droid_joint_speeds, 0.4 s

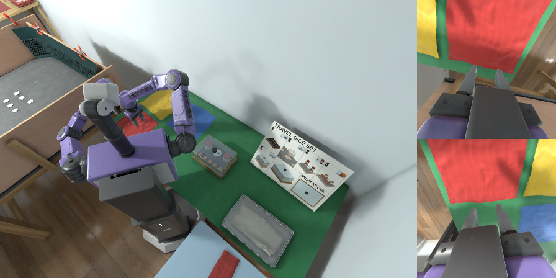R joints 127 11 56 104 -36 -73 52, 426 0 123, 0 -1 -100, 65 -76 1, 44. L joints 72 25 118 81 -58 -136 -40, 565 118 120, -2 0 -100, -64 77 1, 44. Torso joints 678. Base. Camera -464 -249 1146, 53 -11 -84, -27 -96 -4

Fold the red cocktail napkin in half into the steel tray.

[-0.02, -0.08, -0.02, -0.08, 0.04, 0.03, 0.10, 0.53, 0.03, -0.05, -0.03, -0.13, -0.06, 0.07, -0.26, 0.53, 0.000, 0.000, 0.000, 0.000]
